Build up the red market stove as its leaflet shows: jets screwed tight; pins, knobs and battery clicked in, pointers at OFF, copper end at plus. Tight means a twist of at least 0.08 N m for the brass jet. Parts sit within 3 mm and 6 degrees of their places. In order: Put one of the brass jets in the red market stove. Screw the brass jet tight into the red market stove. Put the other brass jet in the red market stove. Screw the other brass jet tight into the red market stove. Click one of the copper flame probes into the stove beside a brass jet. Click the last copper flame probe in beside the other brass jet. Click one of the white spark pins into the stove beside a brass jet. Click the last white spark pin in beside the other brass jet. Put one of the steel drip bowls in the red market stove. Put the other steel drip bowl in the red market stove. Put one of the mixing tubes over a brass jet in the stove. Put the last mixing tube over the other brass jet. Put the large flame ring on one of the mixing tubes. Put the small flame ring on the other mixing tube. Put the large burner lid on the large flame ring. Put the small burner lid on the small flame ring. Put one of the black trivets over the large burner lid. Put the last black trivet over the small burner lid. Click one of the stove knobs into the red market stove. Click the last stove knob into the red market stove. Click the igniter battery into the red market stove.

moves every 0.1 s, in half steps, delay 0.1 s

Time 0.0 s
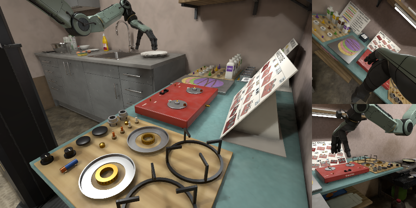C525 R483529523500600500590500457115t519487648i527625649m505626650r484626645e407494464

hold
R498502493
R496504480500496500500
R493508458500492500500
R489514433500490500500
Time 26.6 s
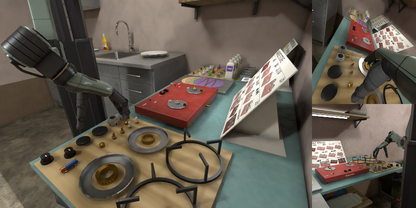C525 R456566362501600500586499552115t519487648i527625649m505626650r484626645e395521417

R469500479500508500500 B500500517
R471500480499506502500 B500500515
R473500480499506502500 B500500515
R476500483500506500500 B500500514
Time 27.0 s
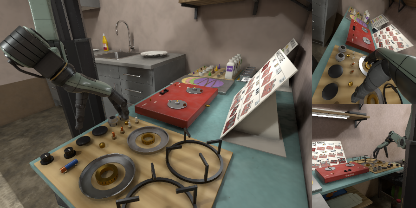C525 R455566361500600500586500551115t519487648i527625649m505626650r484626645e395521418

R478500484500506500500 B500500513
R478500484500506500500 B500500511
R479500487500506500500 B500500510
R481500487500504500500 B500500509
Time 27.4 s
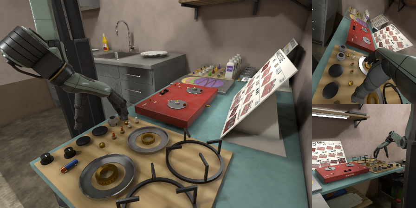C525 R455566360500600500586500551115t519487648i527625649m505626650r484626645e395521418

R485500489499504502500 B500500507
R487500489499504502500 B500500506
R488500492 B500500505
R489500494500502500500 B500500504
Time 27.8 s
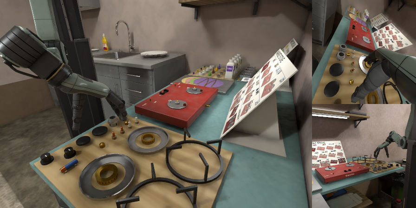C525 R454566360500600500587500550115t519487648i527625649m505626650r484626645e395521418

R491500495
R493500496500502500500
R495498496
R497500497
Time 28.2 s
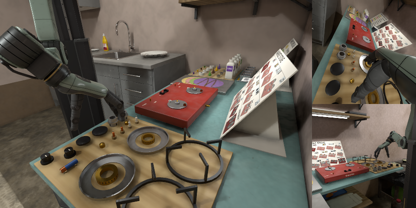C525 R452566359500600500587500549115t519487648i527625649m505626650r484626645e395521418

hold
R500500500
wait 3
Rr500498500
Ri502500500m501500500r500477500
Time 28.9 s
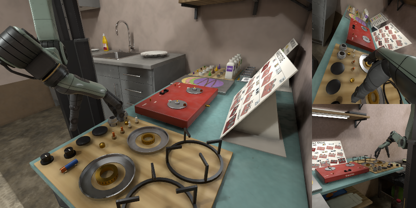C525 R452566359500600500587500549115t519487648i527625649m505626650r484626645e395521417

Ri503500500m502500500r501439484
Rm503500500r502427449
Rr502449438
Rr502482452
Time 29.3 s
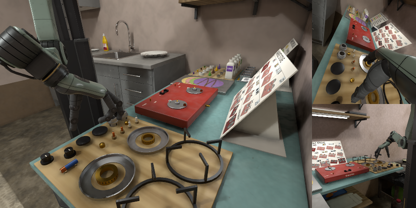C525 R452566359500600500587500549115t519487648i530625649m508626650r485555614e395521417

Rr501501483
Rr501500494
R500502500t500502501i500496501m500498500
R500510500t500505501i500492501m500495500
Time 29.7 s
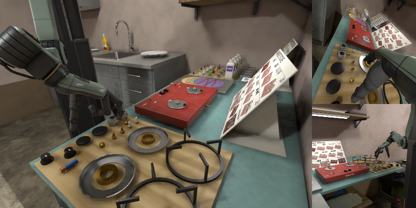C525 R452566359500600500587500549115t519487647i530625649m508626650r487549582e395521417

R500522500t500508501i501490501m500492500
R498540499t500510501i501489500m500490500
R498552499t500510501i500490500m500489500
R499544502t500507500i500490499m500489500
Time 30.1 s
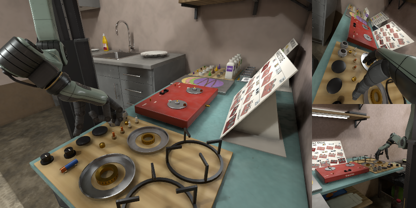C525 R452573359500600500587500549099t520495649i531612650m508616650r487548580e395522418

R499528502t500505499i500490500m500489500
R500514500t500503498i500489500m500489500
Rt500506499i500489500m500489500
R500500500500502500500t500508500i500489500m500489500
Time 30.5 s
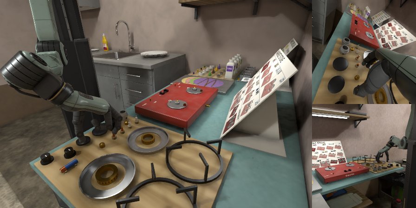C525 R452578359500600500587500549078t520503649i531599650m508602650r487548580e394522418

Rt500510500i500489500m500489500
Rt500511500i500489500m500488500
Rt500511500i500489500m500488500
Rt500511500i500495500m500489500
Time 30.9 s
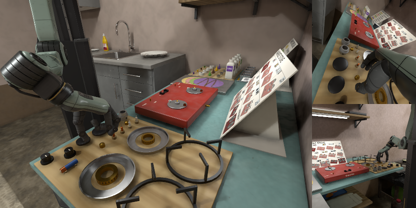C525 R452578359500600500588500548052t520515649i531585650m508588650r487548580e394522419

Rt500511500i500496500m500495500
Rt500511500m500497500
Rt499500500
Rt500505499i500495499m500495499r500500498
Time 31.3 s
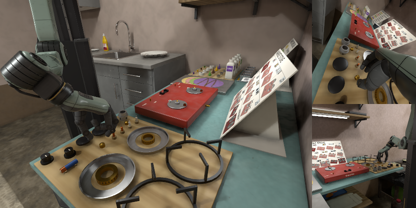C525 R452578359500600500588500548033t520528649i531580650m508580650r487548580e394522419

Rt500501500i500499500m500499500r500500499
Rt500505500
Rt500501500r500500501
Rt500508498i499497499m500497499r500500499
Rt500502500i500501500m500501500r500500501
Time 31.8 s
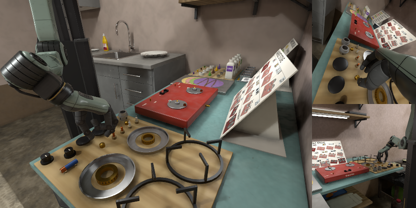C525 R452578359500600500588500548029t520531649i531578650m508579650r487548579e394522419

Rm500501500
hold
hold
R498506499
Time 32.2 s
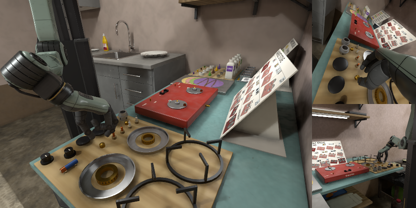C525 R452578359500600500588500548027t519533649i531579650m508579650r487548580e394522419

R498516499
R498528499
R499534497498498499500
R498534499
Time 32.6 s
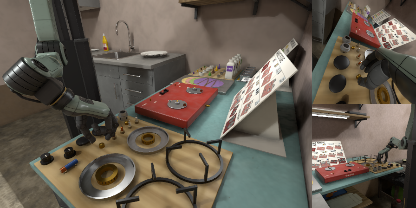C525 R451583359500600500587500549027t520533649i531579650m508579650r487548580e394522418

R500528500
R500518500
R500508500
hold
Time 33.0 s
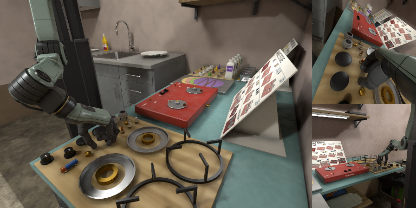C525 R451588359500600500587500549027t520533649i531579650m508579650r487548580e394522418

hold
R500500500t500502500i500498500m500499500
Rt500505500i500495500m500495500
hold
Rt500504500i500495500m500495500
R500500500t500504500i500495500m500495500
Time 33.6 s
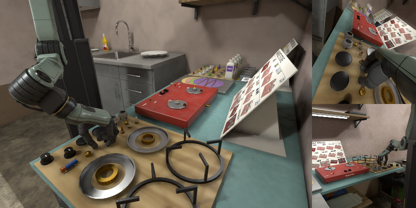C525 R451588359500600499587500549020t520536649i531575650m508575650r487548580e394522418

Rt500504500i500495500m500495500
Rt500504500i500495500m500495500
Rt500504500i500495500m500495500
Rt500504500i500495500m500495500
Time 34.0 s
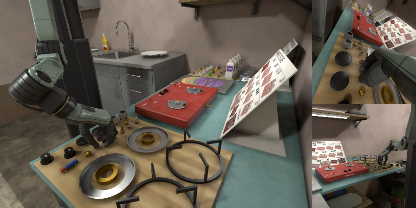C525 R451588359500600499587500549010t520541649i531569650m508570650r487548580e394522418

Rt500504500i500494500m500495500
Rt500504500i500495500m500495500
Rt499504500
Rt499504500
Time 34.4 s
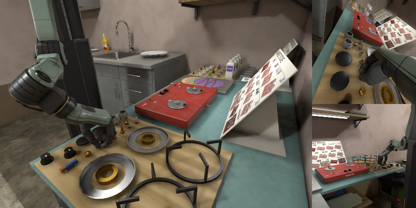C525 R451588359500600499587500549000t520545649i531563650m508564650r487548580e394522418

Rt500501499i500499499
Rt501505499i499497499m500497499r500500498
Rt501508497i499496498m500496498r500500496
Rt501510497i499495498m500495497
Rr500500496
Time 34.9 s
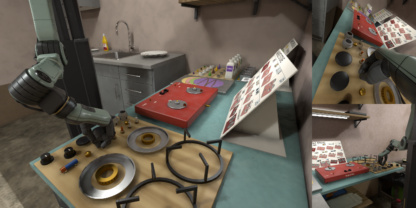C525 R451588359500600499587500549000t520549648i531561650m508561650r487548578e394522418

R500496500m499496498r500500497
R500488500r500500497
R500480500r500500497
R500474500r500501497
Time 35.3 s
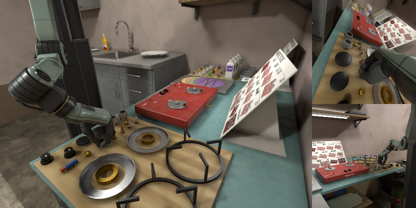C525 R451587359500600499587500549000t520550648i531560649m508560649r487548574e394522418

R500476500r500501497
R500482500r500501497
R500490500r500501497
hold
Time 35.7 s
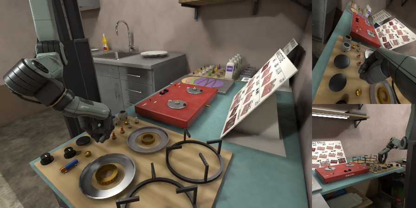C525 R451582359500600499587500549000t520550648i531560649m508560649r487549570e394522419

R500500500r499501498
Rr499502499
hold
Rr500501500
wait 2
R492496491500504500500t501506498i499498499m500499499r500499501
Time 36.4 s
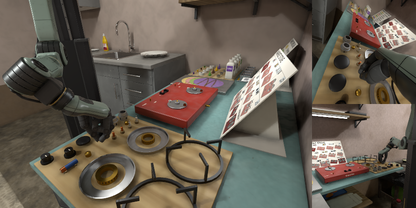C525 R451582359500600499587500549000t520550648i531560649m508560649r486552567e394522418

R484492480500506500500t500497500i500507501m500507500r500498505
R472486463500510500500t500487501i499509500m500511501r500500508
R465484454502512501500t500483501i501514501m500516501r500498510
R471486462502510501500i500513500m500513501r500498508
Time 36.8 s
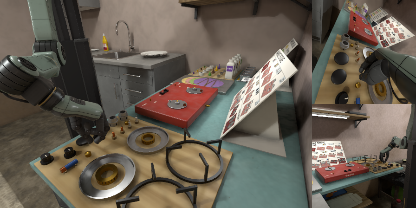C525 R447579353500600500590500544005t520543648i530567650m508568650r486551573e393521416

R481492475500508500500i500510500
R490496486
R497498497
hold
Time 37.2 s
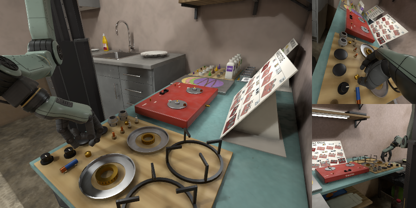C525 R443578348500600500592500539026t520533649i531579650m508579650r486548580e392520413

hold
hold
R500508500
R502516501
R501528503
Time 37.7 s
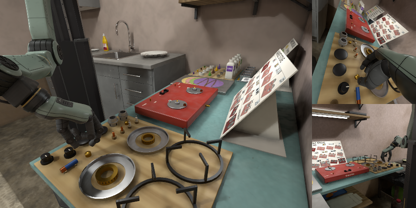C525 R443579348500600500592500540027t520533649i531579650m508579650r486548580e392520413

R500536500
R499536502
R500528500
R500518500
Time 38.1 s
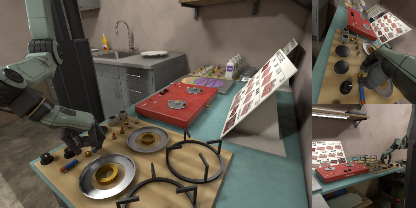C525 R443586348500600500592500540027t520533649i531579650m508579650r486548580e392520413

R500508500
R500504500
hold
hold
